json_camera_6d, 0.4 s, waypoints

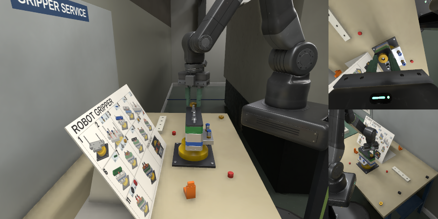R 114 -25 798, 3 95 32, 88 12 -46, 32. Base. Camera 1201, -3 -95 -32
{"arm": {"position": [0.114, -0.025, 0.798], "rotation": [0.475, -0.293, 0.830, 0.879, 0.122, -0.460], "gripper": 0.032}, "base": [0.000, 0.000, 0.000]}

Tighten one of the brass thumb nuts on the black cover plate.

{"arm": {"position": [0.113, -0.025, 0.797], "rotation": [-0.356, -0.290, 0.888, 0.934, -0.142, 0.328], "gripper": 0.032}, "base": [0.000, 0.000, 0.000]}
